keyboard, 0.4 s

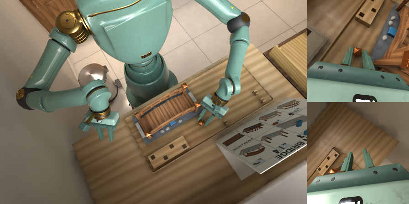R -261 718 111, -9 83 -55, -99 1 17, 30. L 137 890 207, -45 73 -51, -74 1 67, 28. Base. Camera 923, -10 94 33, 99 11 0

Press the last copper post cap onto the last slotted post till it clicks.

L> f4
